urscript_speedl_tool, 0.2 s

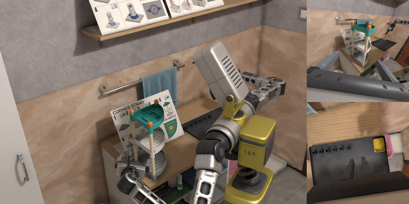R 402 1016 1904, -24 93 28, 76 0 65, 22. L -132 878 1123, 5 24 97, 98 17 -10, 110. Base. Camera 1171, -3 47 88, 100 6 0

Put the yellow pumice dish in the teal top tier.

speedl(in_tool([-0.022, 0.190, 0.109, -0.06, -0.02, 0.18]), a=5) # right
rq_move(212) # right
speedl(in_tool([0.000, 0.000, 0.000, 0.00, 0.00, 0.00]), a=5) # left
rq_move(0) # left
set_base([0.000, 0.000, 0.00])
